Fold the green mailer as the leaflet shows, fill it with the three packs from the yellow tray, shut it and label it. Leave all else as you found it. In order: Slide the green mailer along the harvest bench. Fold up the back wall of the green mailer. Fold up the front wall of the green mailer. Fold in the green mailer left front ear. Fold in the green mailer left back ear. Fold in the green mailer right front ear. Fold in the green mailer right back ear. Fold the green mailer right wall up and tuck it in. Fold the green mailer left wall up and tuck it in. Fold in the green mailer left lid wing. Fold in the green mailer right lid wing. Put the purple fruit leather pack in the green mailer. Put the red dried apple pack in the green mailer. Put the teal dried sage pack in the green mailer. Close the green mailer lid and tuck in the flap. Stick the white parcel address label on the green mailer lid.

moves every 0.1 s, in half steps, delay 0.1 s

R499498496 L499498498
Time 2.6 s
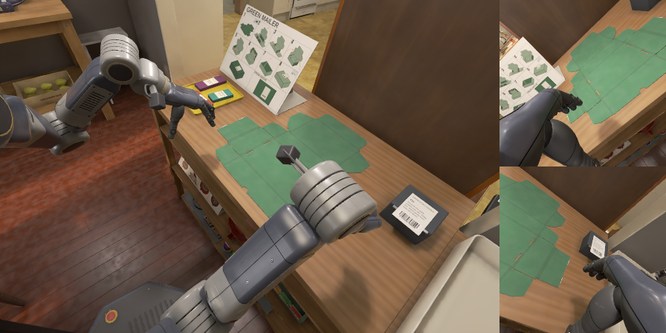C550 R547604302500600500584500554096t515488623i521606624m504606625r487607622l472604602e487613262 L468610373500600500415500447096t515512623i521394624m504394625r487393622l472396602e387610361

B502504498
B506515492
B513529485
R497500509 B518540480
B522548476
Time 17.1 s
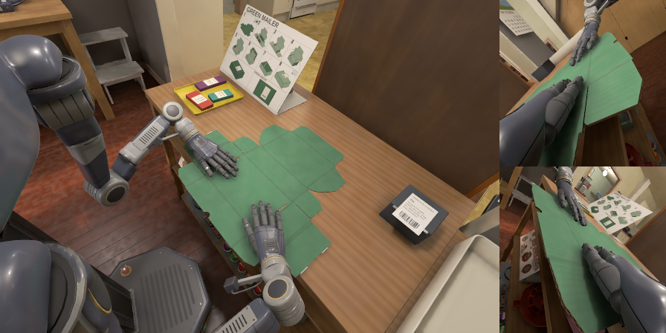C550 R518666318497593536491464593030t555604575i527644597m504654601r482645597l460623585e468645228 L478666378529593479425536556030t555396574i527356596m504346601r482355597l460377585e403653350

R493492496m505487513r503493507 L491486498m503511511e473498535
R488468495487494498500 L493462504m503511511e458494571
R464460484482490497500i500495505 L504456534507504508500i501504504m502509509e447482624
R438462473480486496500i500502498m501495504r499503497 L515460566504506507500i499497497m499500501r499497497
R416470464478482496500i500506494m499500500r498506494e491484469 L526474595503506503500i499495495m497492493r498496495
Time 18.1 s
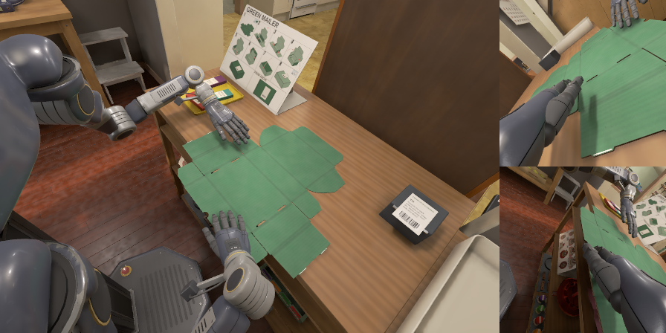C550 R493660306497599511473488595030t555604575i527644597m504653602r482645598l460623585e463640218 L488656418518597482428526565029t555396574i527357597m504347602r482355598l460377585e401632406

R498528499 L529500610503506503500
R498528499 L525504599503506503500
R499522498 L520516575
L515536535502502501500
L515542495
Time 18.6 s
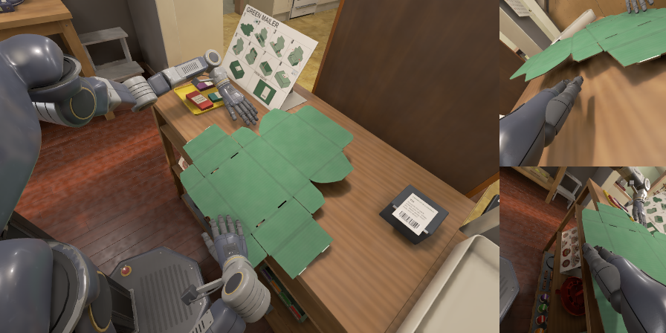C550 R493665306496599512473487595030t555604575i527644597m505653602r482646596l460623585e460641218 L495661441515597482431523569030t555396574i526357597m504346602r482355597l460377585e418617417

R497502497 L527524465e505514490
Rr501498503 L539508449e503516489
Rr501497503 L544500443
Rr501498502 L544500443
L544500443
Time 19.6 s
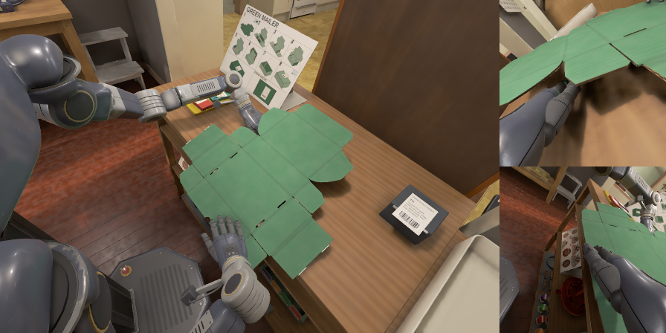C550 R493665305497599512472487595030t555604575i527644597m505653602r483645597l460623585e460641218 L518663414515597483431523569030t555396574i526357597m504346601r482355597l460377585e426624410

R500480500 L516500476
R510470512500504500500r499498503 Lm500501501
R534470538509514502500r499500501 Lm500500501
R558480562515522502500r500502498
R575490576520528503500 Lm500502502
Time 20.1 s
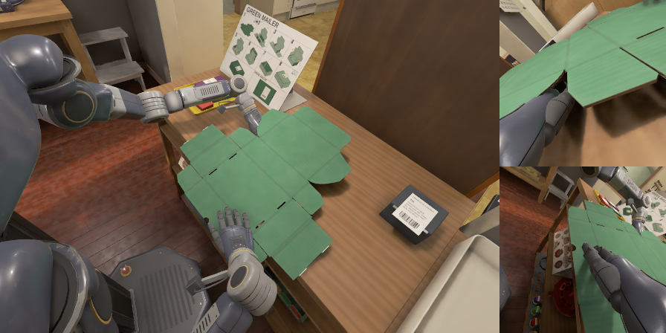C550 R501659313497598518482482597030t555604575i527644597m505653602r482643600l460623585e467643224 L520663411515597483431523569030t555396574i526357597m504345601r482355597l460377585e427624410

R574502574519528501500r500502498 Lm500502502
R556520554515522500500
R532532532510514499500 Lm500502502
R514540512
R504546501m497498503 Lm500502503
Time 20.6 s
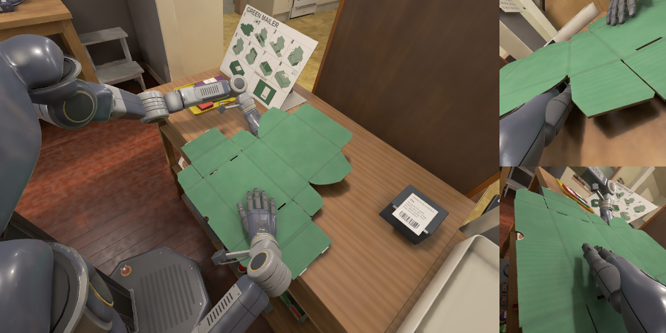C550 R513664327500595531497469595032t555604575i527644596m507656598r484648594l460623585e468646232 L520664411515597483431523569030t555396574i526357597m504346601r482355597l460377585e427624410

R501550496r498497504e488504501 Lm500503503
R501548496i499497503r497496505e496500499 Lm501502503
Rt501500500i500495506m497495507r498494507 Lm501503503
R498530494i500495506m497493509r498493509
Rt499499502i500493509m497492509r498492509l501498503
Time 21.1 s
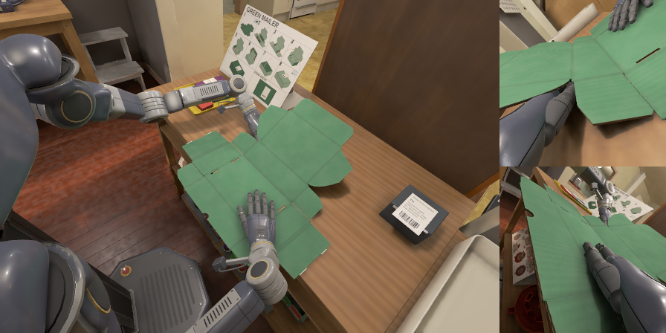C550 R513668327500593536498464593033t555605573i527648591m505659595r483649592l460625583e464647233 L520663411516597482431523568029t555396574i526357597m504346601r482355597l460377585e427624410

Rt500498503i500492510m497492510r498491510l501497503
R500528494t501498503m497491510r498490510l501497504 L498492492500500500500m500503504
Rt500499503i500493509m497491511r498491509l501497503 L492480479498502494500
Ri500492509m497490511l501497503 L485470469498502492500
Rt501498503i500491510m497489511r498490511l501498502 L475464466m500499498
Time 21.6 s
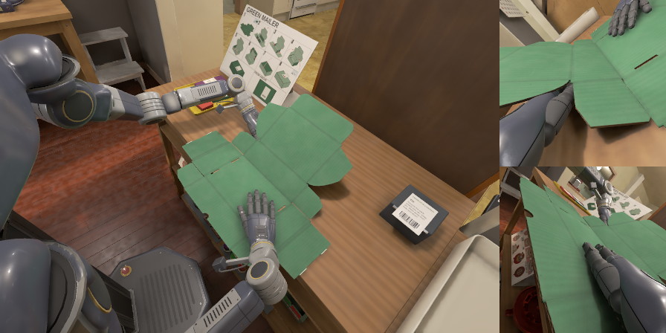C550 R513668328500593537497463593032t555605574i526647593m505657597r482647593l460623584e463648233 L518660408519596481432527568028t554396575i526357597m504349605r482355597l460377585e424626409

Rm497488512r498489512l501498503 L469464465m500498497
Rt502498502i501491510m497490511r498489512l501498503 L462470463t503501499
Rt502498502i501490510m497489512r498491510 L459480460t505501499m500498499e460520491
Ri501490511l501498502 L456490459t507501498
Rm496489512r498490511l501499501 L456502459
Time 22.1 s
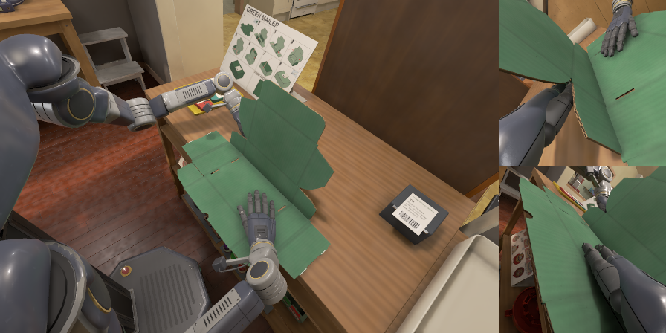C550 R513667328501593537497463593032t555604575i527646594m505656598r482647595l460623586e463648233 L508654399519596481432527568029t550395575i526357597m504346602r482355597l460377585e413632406

Rt503498502m496488513r498489511l501498501 L457514461t508502498
Ri501489512r498489512 L465518467t507502498
Rt503498501i501488512m496487514 L482510480t509503499
Rt503498501i501488512m497486515r498488512l501498502 L501498498t510503499
Rt502498501i501488513m497485515r498490511 L522488517t508503500
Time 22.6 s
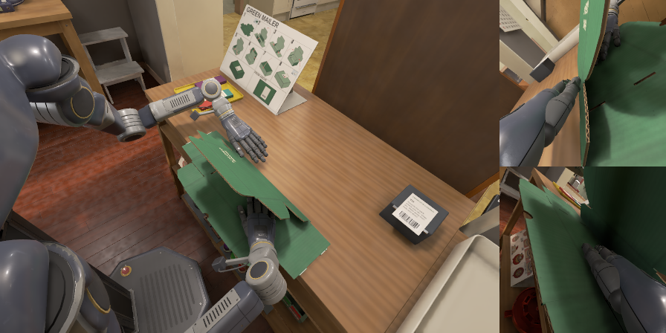C550 R513667328501593537497463593032t556603575i526645595m504656599r482646596l461621586e464648233 L502656393519596481432527568029t554395573i526357597m504346602r482355597l460377585e408637401

Rt502499500i501488513m497484515r499490511l500499502 L537484527t508503500
Ri501487513m497485515r499490510 L543488533t506503501
Rm497484516r499489511l500499502 L543498533
Rr499489510l500500501 L543508533t502502501e535470521
R501524489r499490509l500501499 L530514537t501501501
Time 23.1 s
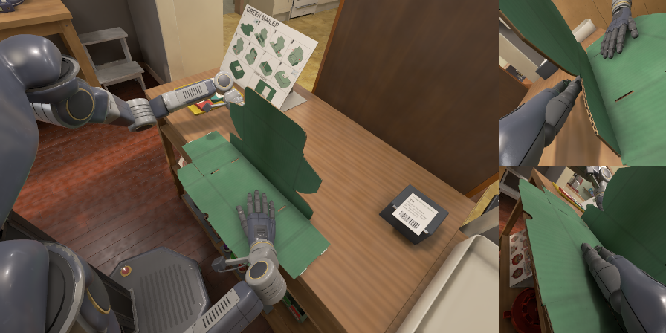C550 R513667328501593538497462593032t557603575i526644596m504655601r482645597l461621587e463648233 L513655402519596481432527568032t561398574i526357597m504346602r482355597l460377585e418629408

R501502489m497483515r499490509l499500500 L506516548t499500501
R501480489t498501499r499490509l499501498 L478510561t497499501
R500466492 L448500572t495498500
R498466494i501492506m497488509l500502497 L427492578t496498500
R496480495i500501499m499493505r501506495 L419490580t497499500e463482522
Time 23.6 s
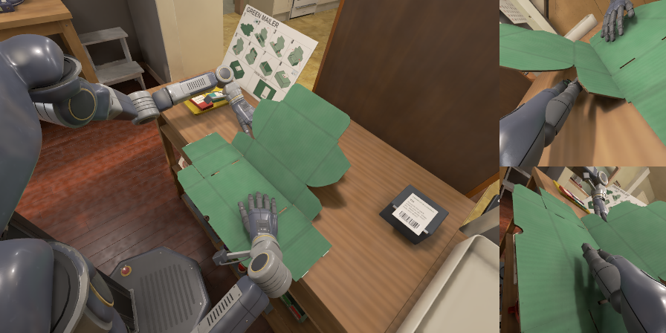C550 R514660327500595530498470595017t556603574i527632608m502639615r481635607l460621588e471645231 L505657420519596481432527569030t557397575i526357597m504346602r482355597l460377585e416626411

Ri500510491m501502499r501509492 L420490582e468476524
Ri499512489m503511491r501508492 L422492582t501500500e475472522
R499500498t500501500m503512490r501504496 L438494564t501500500
Rm502510491 L467498531t500500499
Rm501506494r500501499 Lt501500500
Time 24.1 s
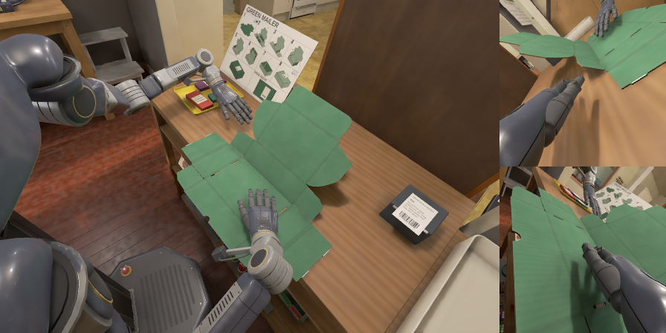C550 R513659327500596529498471596027t556604574i526643597m504649606r482645598l461620589e472645231 L488655438519596481432527568030t556396574i526357597m504346602r482355597l460377585e409620416

Rm500504496 Lt499500500
hold
L499498498
L499498498 B500500501
B494495509
B484485525
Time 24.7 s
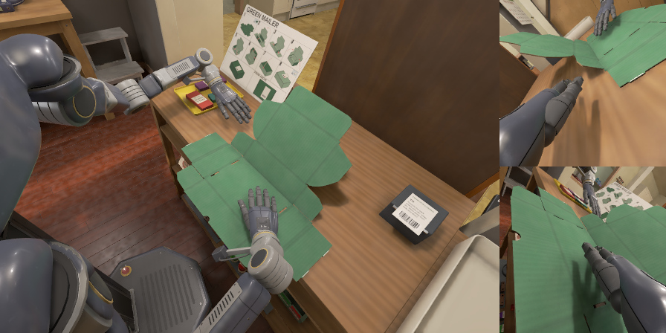C550 R513659327499596528497472596029t556604574i526643597m504654602r482645597l461620589e472644231 L486655438519596481432527568030t555396574i526357597m504346602r482355597l460377585e407620415

B474474543
B467467554
B464464558
B467467554
B474474543
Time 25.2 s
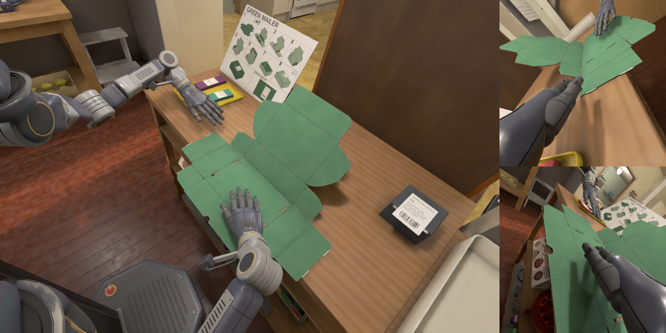C550 R497659322494596529479471593029t556604574i526643597m504654602r482645597l461620589e476645221 L450654426523596486420527554030t555396574i526357597m504346602r482355597l460377585e377620389

B484485526
hold
hold
hold
hold
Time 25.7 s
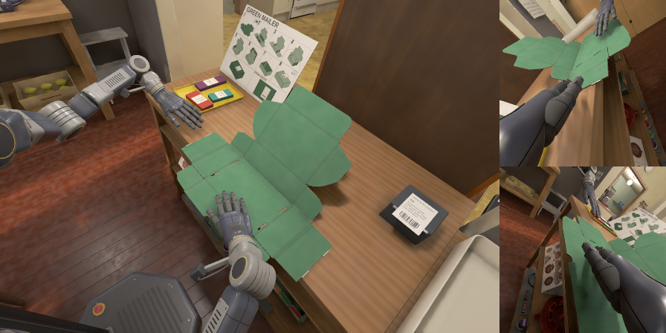C550 R495659322493596528474471592029t556604574i526643597m504654602r482645597l461620589e478644219 L443655424523596486418527550030t555396574i526357597m504346602r482355597l460377585e372620383

hold
hold
hold
hold
hold
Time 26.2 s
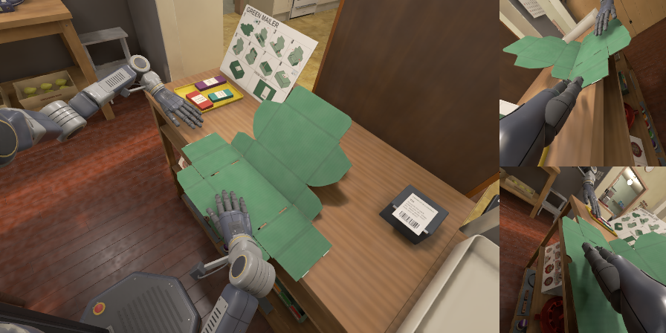C550 R495659322493596528474471592029t556604574i526643597m504654602r482645597l461620589e478645219 L442655424523596486418527550030t555396574i526357597m504346602r482355597l460377585e371620383

hold
R550500506498480501500 L481502449496502495500
R601498518498462501500 L464506400493504490500
R619488527500458500500 L463508388492504488500
R612488525502462499500 L464508394492504488500e462562415
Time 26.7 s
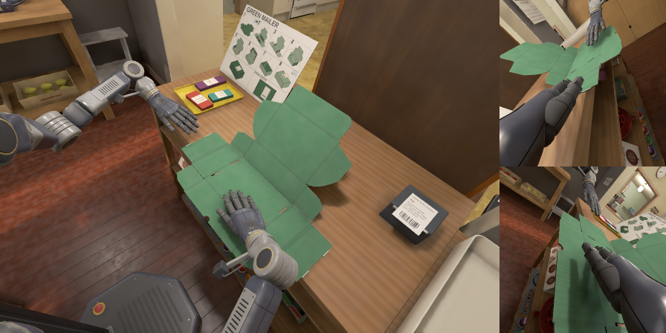C550 R512659326486596524454473585029t556604574i526643597m504653602r482645597l461620589e499633226 L437656407528594482420534550030t555396574i526357597m504346602r482355597l460377585e364632370

R594500522502468499500 L460508393492504488500
R574514518499474498500 L458510387490506488500
R544526508499484498500 L461524390490506488500
R519536501500494500500 L470544398493504490500
R503542497e498502509 L486570417
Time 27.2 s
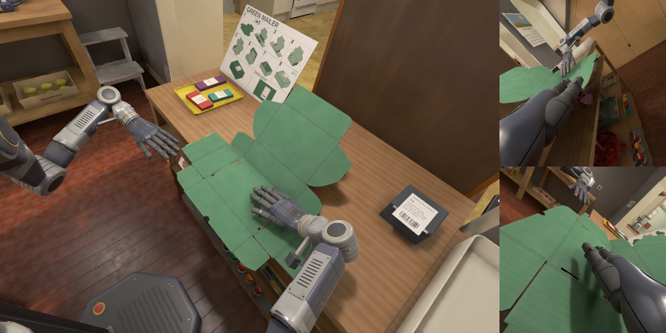C550 R528662330482596521438472573029t556604574i526643597m504653602r482645597l461620589e511622242 L428661381537589475426545551030t555396574i526357597m504346602r482355597l460377585e363648340

R499540496 L503592439498502499500
R499534496 L527576444
Ri501498502 L550536435e575514430
Ri501496505l499501498 L562506427
Rm500495506r500497504 L563496425e572500425
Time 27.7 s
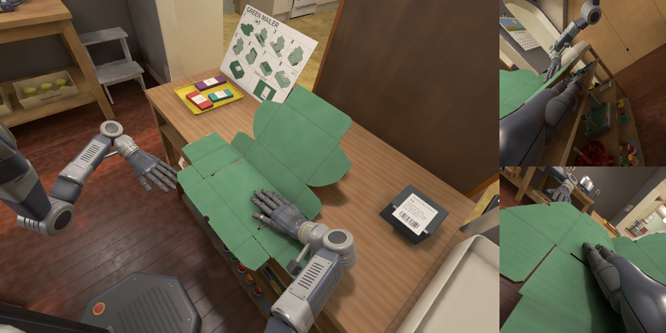C550 R528667330480595525439468572033t556604574i527647592m504658596r482648593l461623586e510623242 L435677363539588474428547551030t555396574i526357597m504346602r482355597l460377585e381653318

R499520496490500495500m500494507r500496505l499501498 L561494424
Ri501495506r500495506l499501498 L559496424
Ri501493508m500493508r501494507 L544480445500498500500
Rr501494507l499501498 L521460467498496501500e506492471
Ri501493508m500493509r501494508l499501497 L510446485498494499500l500500499e494498487
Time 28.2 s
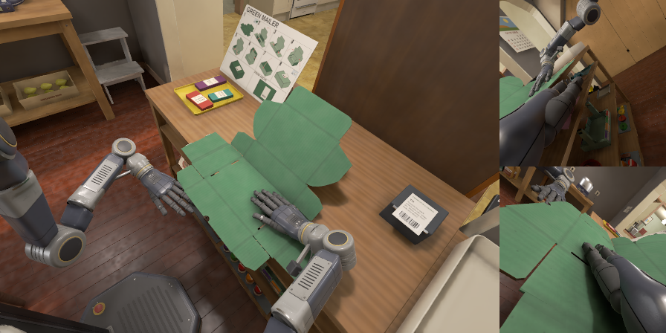C550 R529667330480594526438467572033t556604574i527647593m504657596r482648594l460623585e510623242 L449673344538589474427546550030t555396574i526357597m504346602r482355597l460377585e391650303

Ri501493508m500493509r500493508l499501497 L509442495499492498500l500499499
Ri500492509m499492510r500493508l499502496 L514444506501492498500
Rm499489512r500492509l499503496 L523450514501494498500
Rm499489513l500502498 L530460524501496498500
Rt500499501i501491510m499488513 L538468530l499497496
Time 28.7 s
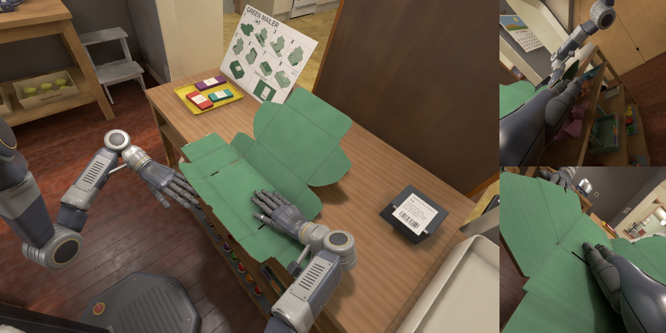C550 R528666330479594527439466571032t556604574i527646593m504657598r482647595l460624584e510623242 L454660345540588476423547544030t555396574i526357597m504346602r482355597l462381590e386652309

Ri501491510m500487513l500501499 L541480534l498496495
Ri501491510m501487513 L542494536
Ri501491510m501487513 L544508535l496496495
Ri502491510m502487513 L541516534500498500500l495496495
Rt500501500m502487514l500499500 L528514525l495497494
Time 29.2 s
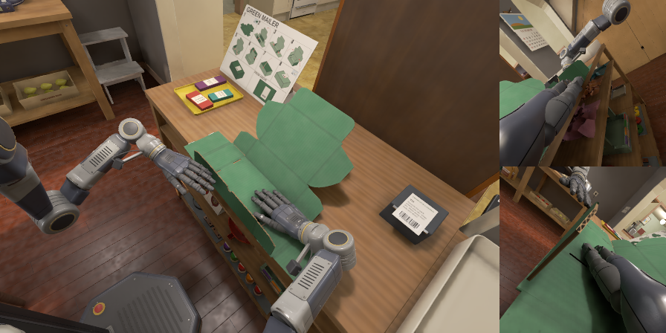C550 R528666331479594527439466572031t556603575i526644596m503655600r481646597l460625583e510623242 L465658354541588476424547545030t555396574i526357597m504346602r482355597l464378586e375652334

Ri502490510m502486514r502493506 L512508511l494497495
Ri502491509l500498502 L493498496l494499496
Rt501500500r502492507 L476488482l494500498
Rt500500499i501491509m502486514 L465486473l495501501
Rt499500500r502494507 L461492468
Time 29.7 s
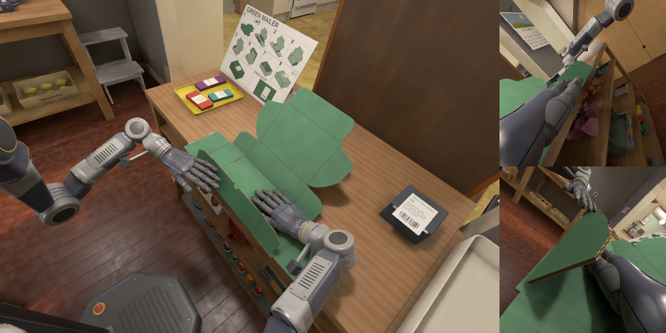C550 R528666331479594527439466572030t557604574i527644597m504654601r482644597l460623585e510623242 L464657354541588477424548544030t555396574i526357597m504346602r482355597l459375581e377653328

Rt497501500m502486514 L461500468
Rt494502500 L462508470l499501501
Rt498501500r502493507 L464518471e559490416
Rt502499500m503486513 L467526472501502502500l500501501e552486428
Ri501491509 L475520480l502501502
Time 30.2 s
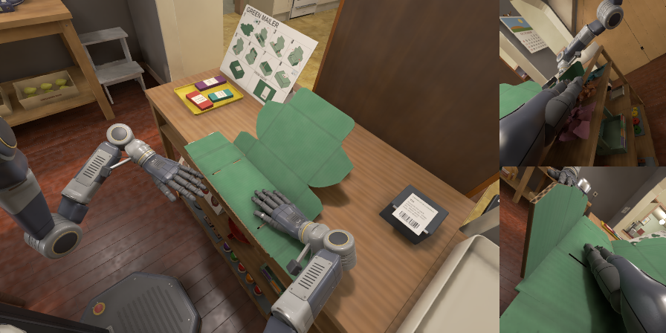C550 R528666331479594527440466572029t553605574i527644597m504654601r482644598l460623585e510623242 L454659346542588477424548544030t555396574i526357597m504346602r482355597l457376583e390651305

Rr503493507 L488508489499502502500l503501502
Rt501500500m503485514 L497502497l503501502
Rr502493508
Ri501491509
Rm502485514r502493507
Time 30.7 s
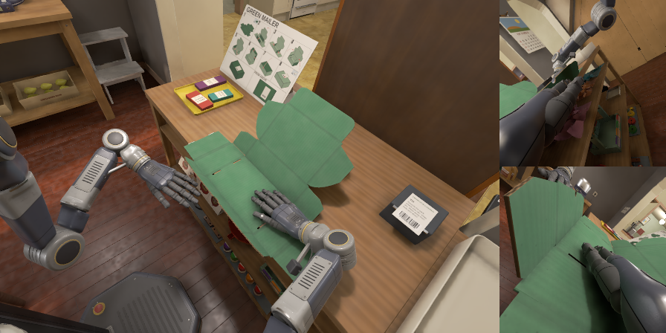C550 R528666331479594527440466572030t556604574i527643597m504654601r483644598l460623585e510623242 L452661344541588476424547545030t555396574i526357597m504346602r482355597l460377585e391651303

Rt501500500r502493507 L491500511504500505500
L465502550510500518500
Rt499500500m502484514 L441504584517502528500
Rt497501500m502484515r502494506 L433504597520502532500
L441502595517502530500
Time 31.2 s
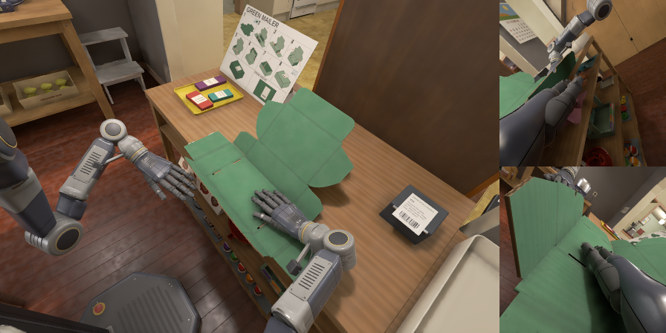C550 R528666331479594527440466572030t557603574i527643597m504654601r483644598l460623585e510624242 L443662357526595484418531549030t555396574i526357597m504346602r482355597l460377585e378653323

Rt499501500 L463498586513500523500
L489490574508500514500
L510480555
Ri500491508 L523474541502500501500
Rt500500501r501495506 L529472533
